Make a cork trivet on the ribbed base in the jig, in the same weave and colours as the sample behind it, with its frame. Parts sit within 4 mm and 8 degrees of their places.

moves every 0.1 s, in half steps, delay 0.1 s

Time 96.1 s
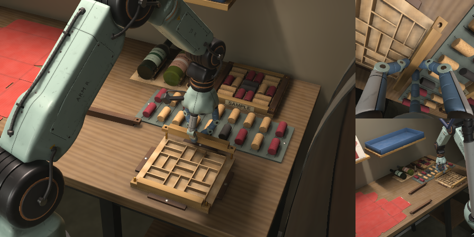C538 R521713504497600495540505591019t500480646i512510645m488510645e479594459

hold
R500502500499498498500
R500506500
R500508500499500498500
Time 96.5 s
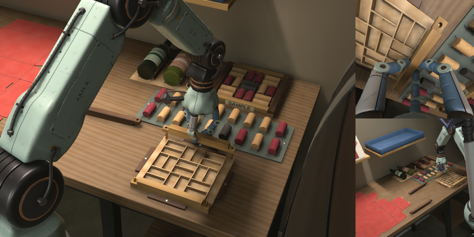C538 R521713504498600495540505592019t500480646i512510645m488510645e479594459

R500512500
R500518500
R500520500t500505499i498497499m502497499
R500514500t500502500i499499500m501499500
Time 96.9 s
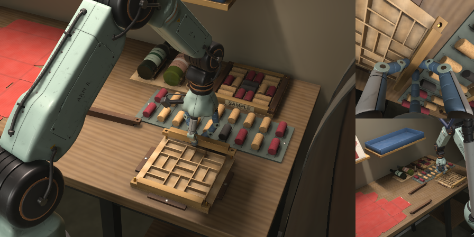C538 R521716504499600495540505592019t500480646i512510645m488510645e479596460

R500506500t500499500i501501500m499501500
Rt500497499i503502500m497502500
R500500500t500495499i505502500m495502500
Rt500494500i508503501m492503501
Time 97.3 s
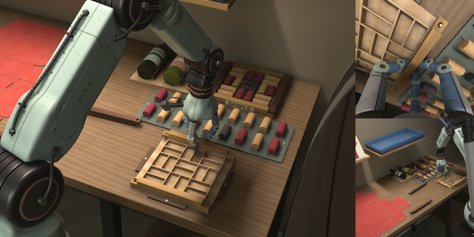C538 R521718504499600495540505592022t500478647i513511645m487511645e480597460

Rt500497500i508502501m492502501
R500498500t500496500i509503501m492503501
R500486500t500497500i506502501m494502501
R498474501500498500500
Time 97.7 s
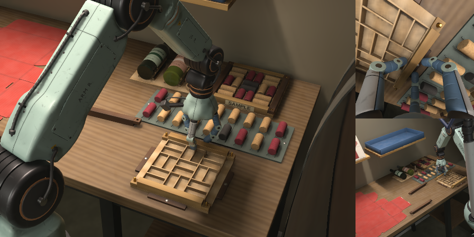C538 R521718504499600495540505592036t500473646i522513646m478513646e480597460

R490470506
R477472513500498500500i501500500
R455478526
R431486537501498502500m499500500
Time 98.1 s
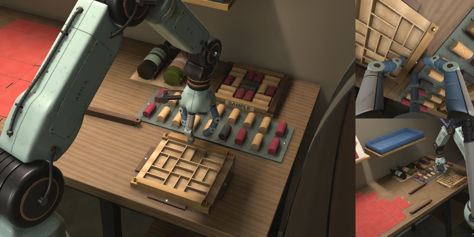C538 R519712506499600495539505592043t500470646i525515646m475515646e477593459

R417494544
R410498548500498500500
R407500550500498500500
R405500551501498502500
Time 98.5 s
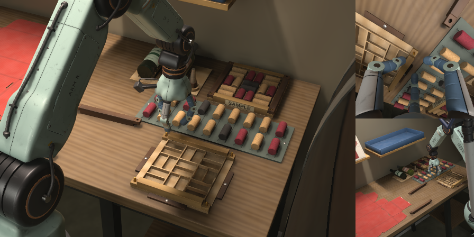C538 R501710515499600495538505593044t500470646i526515646m474515646e468591462

R405500551501498502500
R407500550501498502500
R407504550501498502500
R407508550501498502500
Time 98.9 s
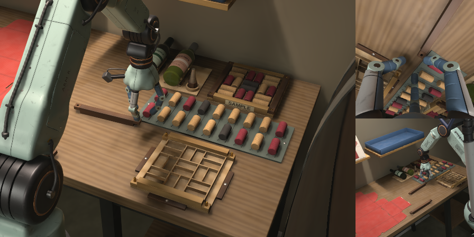C538 R480710525499600495536505593044t500470646i526515646m474515647e459592466

R414512546499496503500
R425514542
R444516531
R462514519501498502500
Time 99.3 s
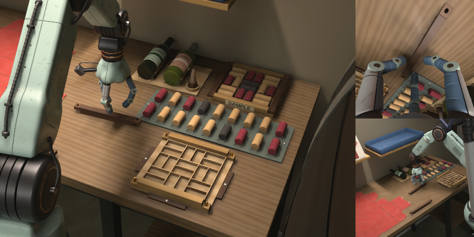C538 R461713535498600495534506594044t500470646i526515646m474515646e450596472

R480508509
hold
hold
hold
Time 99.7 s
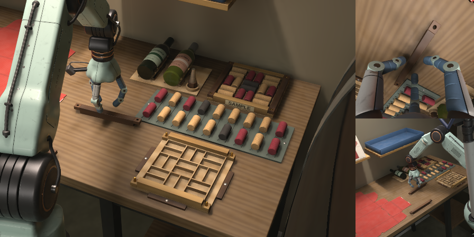C538 R456715538498600495533506594044t500470646i526515646m474515647e448598474

hold
R502520499
R503538498501500497500
R502538499
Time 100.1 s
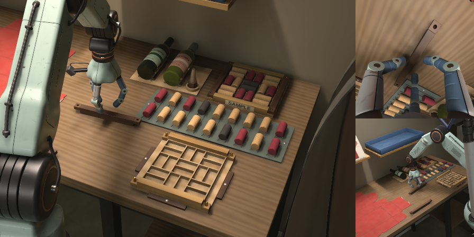C538 R456716538498600495533506594044t500470646i526515646m474515647e448598475

R500526500
R502514499
R502504499
hold
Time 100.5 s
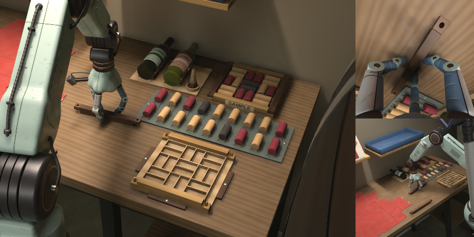C538 R456722537499600495533505594044t500470646i526515646m474515646e448601477

R500500500t500505500i495497500m505497500
Rt500511500i490494500m510494500
Rt500511500i490494500m510494500
Rt500501500i498499500m502499500
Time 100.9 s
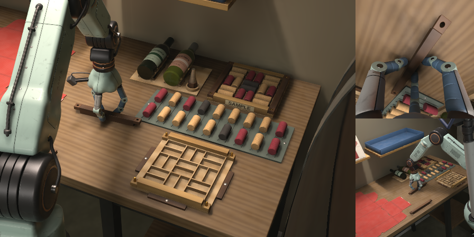C538 R457722537499600495533505594030t500477646i520511647m480511647e449601477

Rt500503498i495497497m505497497
Rt500506497i493495496m507496496
Ri493496497
hold
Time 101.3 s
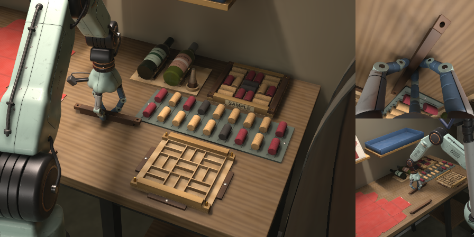C538 R457722537499600495533505594021t500479646i514509645m485510645e449601477

Rt500506498m503496498
Ri498496499m502496499
Ri497496498m503496498
R500496500
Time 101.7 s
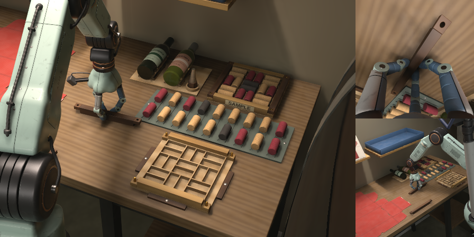C538 R457722537499600495533505594019t500479646i512509644m487509644e449601477

R500480500
R500462500
R502454495
R508456489500498500500
